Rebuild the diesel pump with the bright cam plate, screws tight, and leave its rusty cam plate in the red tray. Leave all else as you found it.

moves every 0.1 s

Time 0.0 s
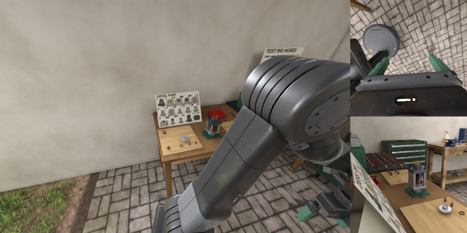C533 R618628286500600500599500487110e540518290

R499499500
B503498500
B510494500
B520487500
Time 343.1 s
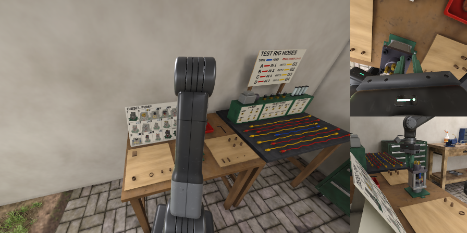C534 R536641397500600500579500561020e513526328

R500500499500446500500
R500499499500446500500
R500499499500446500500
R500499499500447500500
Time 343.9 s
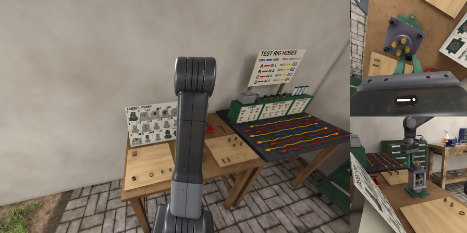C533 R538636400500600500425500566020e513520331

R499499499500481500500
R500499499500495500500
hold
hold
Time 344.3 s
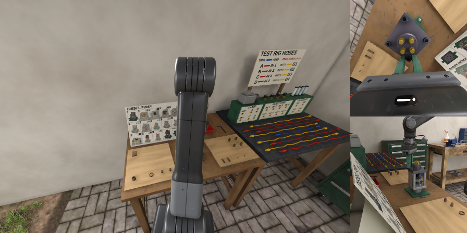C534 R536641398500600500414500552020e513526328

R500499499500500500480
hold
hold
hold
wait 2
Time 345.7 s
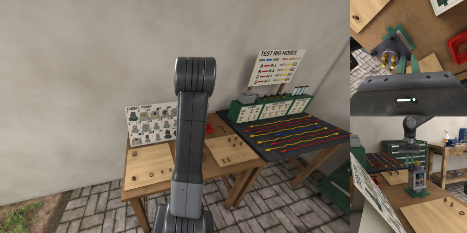C533 R538636400500600500537500593012e513520331

R500499499500553500500
R500499499500553500500
R500499499500554500500
R500499499500554500500
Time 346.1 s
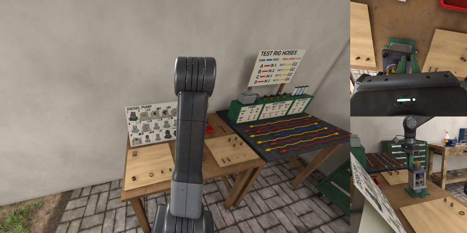C533 R538636400500600500593500536012e513520331

R500499499500554500500
R500499499500554500500
R500499499500554500500
R500499499500554500500
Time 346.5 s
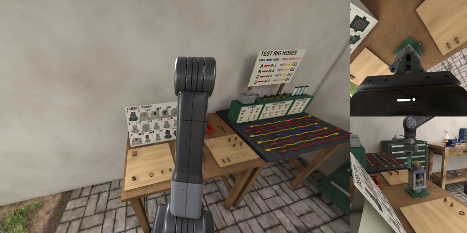C533 R538636400500600500594500465012e513520331

R500499499500553500500
R500499499500553500500
R500499499500554500500
R500499499500554500500
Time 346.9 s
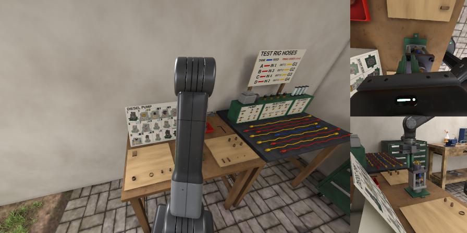C534 R536641398500600500529500404012e513526328

R500499499500554500500
R500499499501554500500
R500499499501555500500
R499499499500555500500
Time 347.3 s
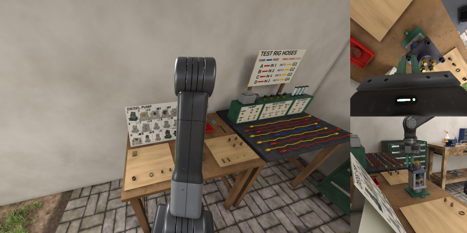C533 R538636400500600500448500415013e513520331

R499500499500554500500
R500500499501554500500
R500500499500542500500
R500500499500520500500
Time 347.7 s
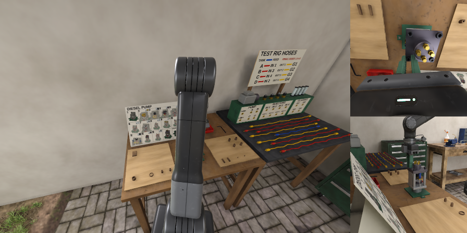C533 R537636400500600500407500463013e513520332

hold
hold
R500500499500500500515
R500500499500500500507
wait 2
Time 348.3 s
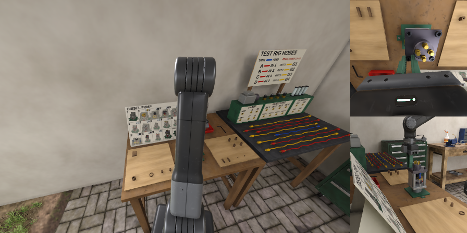C533 R538636400500600500405500467012e513520331

hold
R500499499
hold
R500497499500495500500
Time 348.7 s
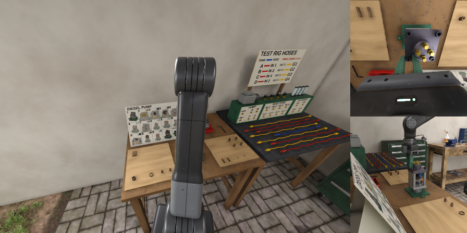C534 R536642398500600500406500467019e513526328

R500494499500487500500
R500491499500476500500
R500488499500465500500
R500486499500457500500
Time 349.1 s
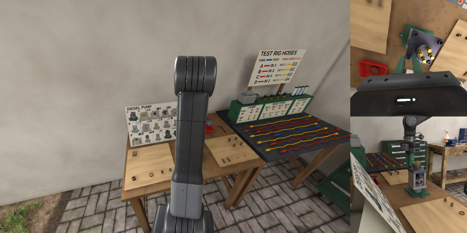C534 R537638397500600500423500436019e512525326

R499486499500452500500
R499487499500450500500
R500487499500449500500
R500488498500449500500
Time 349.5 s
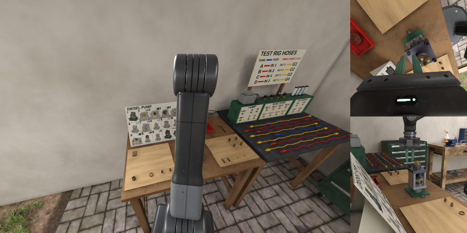C533 R537627400500600500488500401019e512518326

R499489497500450500500
R496493493500450500500
R494497489500449500500
R493499488500449500500
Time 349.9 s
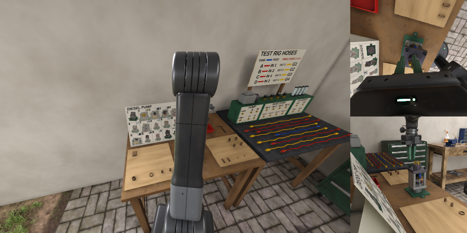C534 R535629395500600500562500422019e511522319

R492499488500449500500
R492500487500449500500
R493500487500450500500
R493499487500450500500
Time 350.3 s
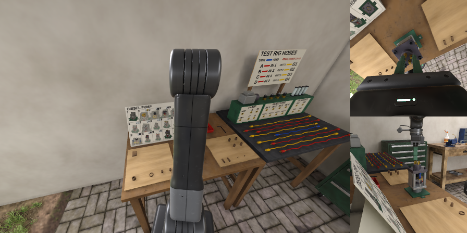C533 R533624393500600500598500478019e510515318

R493499487500449500500
R493500487500449500500
R493500487500450500500
R493500487500450500500
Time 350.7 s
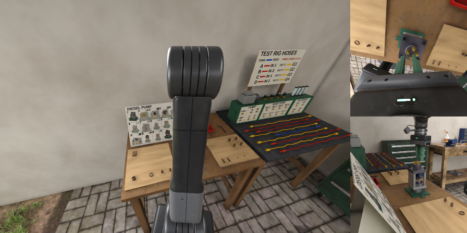C533 R530624388500600500585500553019e509513313

R493499488500450500500
R493499487500449499500
R493500488500449499500
R495504491500450500500
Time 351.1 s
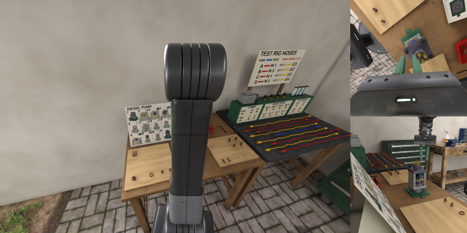C533 R526624382500600500513500599019e508512308

R498508496500450500500
R499510498500450500500
R500510499500451500500
R500510500500455500500
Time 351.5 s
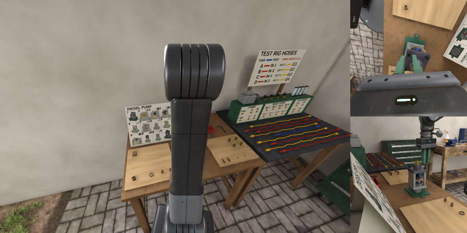C533 R526628381500600500441500580019e508512310

R500509500500462500500
R500509499500472500500
R500509499500482500500
R500508499500491500500
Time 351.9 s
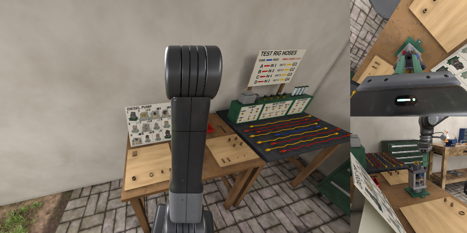C533 R526632381500600500413500549019e508513313

R500508500
hold
R500501499500500500500
hold
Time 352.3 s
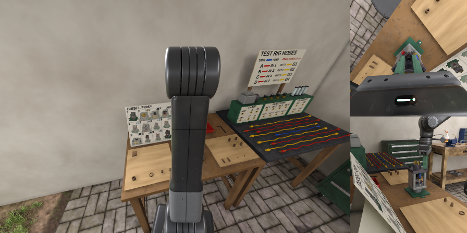C533 R526634381500600500410500544019e508514315

hold
R500500499500500500481
hold
hold
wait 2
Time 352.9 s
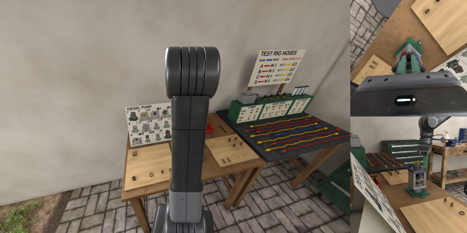C533 R526635381500600500410500544012e508514315

hold
R500499499500504500500
R500499499500523500500
R500499499500543500500
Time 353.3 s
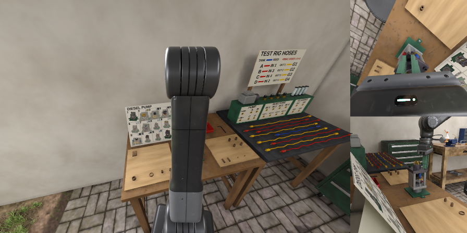C533 R526635381500600500424500565012e508514314

R500499499500552500500
R501499499500554500500
R501499499500554500500
R501499499500554500500
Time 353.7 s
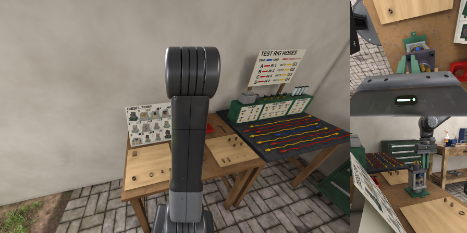C533 R526635381500600500496500600012e509514314

R501499499500554500500
R501499498500554500500
R501499498500553500500
R501499498500553500500
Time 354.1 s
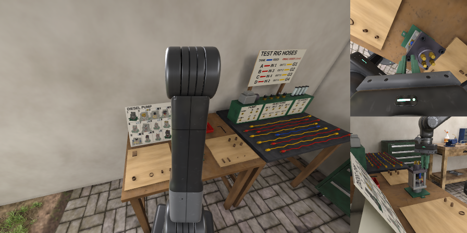C533 R526635381500600501563500577012e508514314

R501499498499554500500
R501499498499554500500
R500499498500554500500
R500499498500554500500
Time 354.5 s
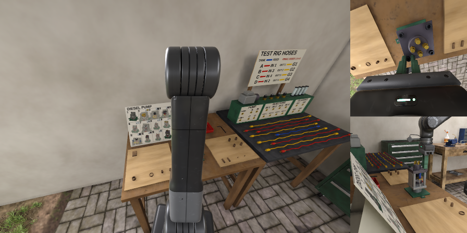C533 R526635381500600501600500495012e508514314

R500499497499554500500
R500499497499554500500
R500499498500554500500
R499499498500553500500
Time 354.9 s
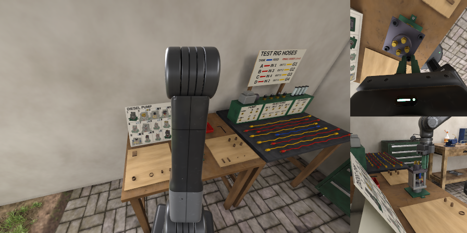C534 R525640378500600500564500423012e508519311

R499499498500553501500
R499499498500554501500
R499499498500554500500
R499499498500554500500
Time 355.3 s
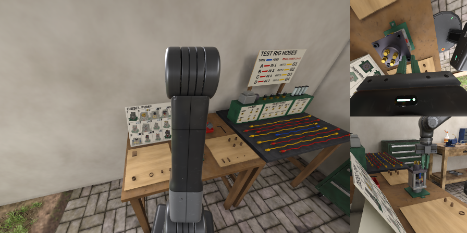C534 R525640378500600500487500401012e508519312

R499499499500554501500
R499499499500554501500
R499499499500554500500
R499499499500550500514
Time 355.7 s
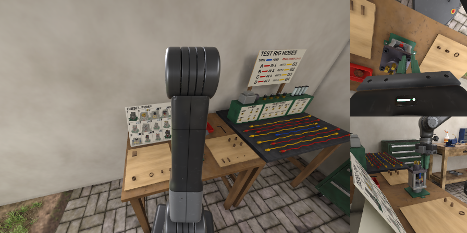C534 R525640378500600500418500443012e508519312

R499499499500530500507
R499499499500510500500
hold
hold
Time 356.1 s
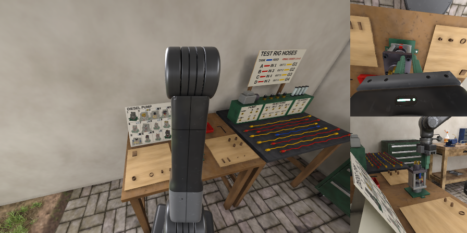C533 R526635381500600500409500459019e508514315

hold
R500500500500496500500
R500500500500477500500
R500500499500456500500
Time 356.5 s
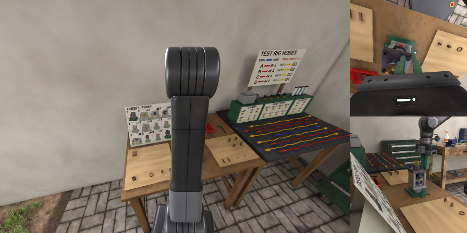C533 R526635381500600500422500438019e508514315

R500500499500448500500
R500499499500447500500
R500499499500446500500
R500500499500446500500
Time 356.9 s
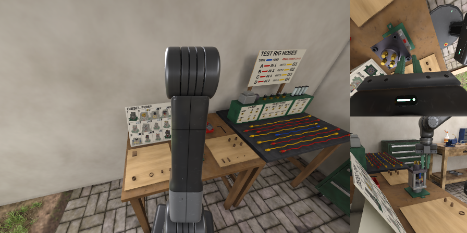C533 R526635381500600500493500400019e508514315

R500500500500446500500
R500500500500446500500
R500499499500446500500
R500499499500447500500
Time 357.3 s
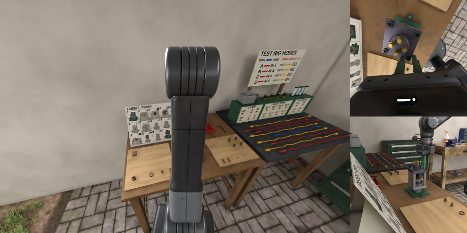C533 R526635381500600500569500428019e508514314

R500500499500447500500
R500500500500446500500
R500499500500446500500
R500499499500446500500
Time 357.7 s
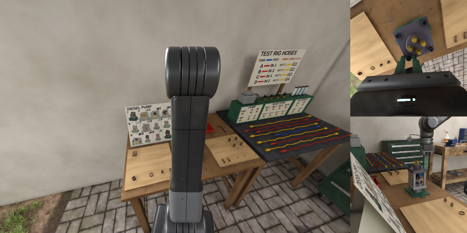C533 R526635381500600500600500502019e508514315

R500500499500446500500
R500500499500446500500
R500500499500446500500
R501499499500447500500
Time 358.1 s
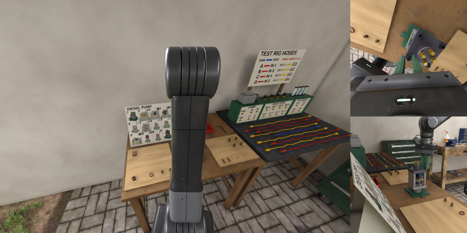C533 R526635381499600500566500575019e508514315

R501499500500447499500
R500500500500446499500
R499500499500446500500
R500499499500446500500
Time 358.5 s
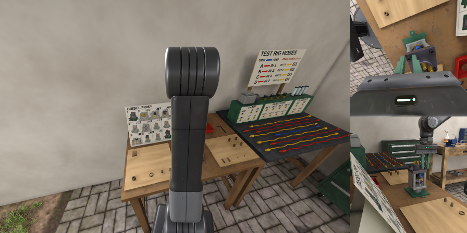C533 R526635381500600500489500599019e508514315

R500499499500446500500
R500500499500446500500
R500500499500447500500
R500500500500450500500
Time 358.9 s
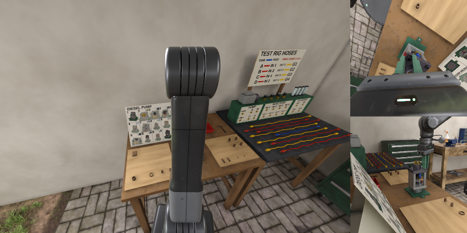C533 R526635381500600500420501560019e508514315

R500499500500469501500
R500499499500490501500
hold
hold
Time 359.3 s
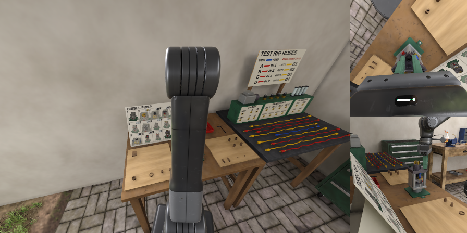C533 R526635381500600500410500544019e508514315

R500500500501500500481
hold
hold
hold
